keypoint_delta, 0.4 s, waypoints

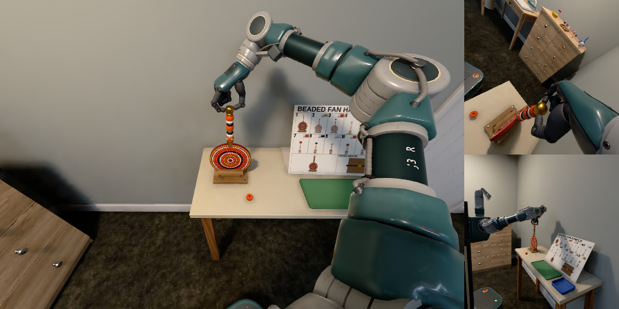R -10 240 473, 1 100 0, -94 1 -35, 15, tips 19 26 106, 18 67 108, 6 45 63, -10 43 56, -22 41 51. Base. Head -25 42. Camera 554, 0 67 74, 100 0 0

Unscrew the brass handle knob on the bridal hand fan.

R502499500499500465496499530t499498500i499502500m500498507r500498504l501498505 B500500500 E501500
